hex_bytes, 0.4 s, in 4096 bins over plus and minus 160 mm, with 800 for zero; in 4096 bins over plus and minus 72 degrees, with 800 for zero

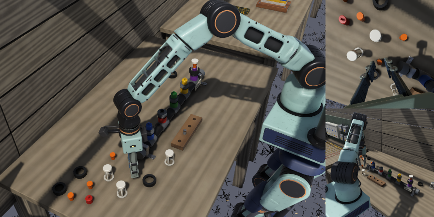R -109 961 812, 0 100 0, -22 0 98, 33. Base. Camera 1004, -1 65 76, 100 1 0

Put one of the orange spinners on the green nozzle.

80280388D800800800C1E800800800
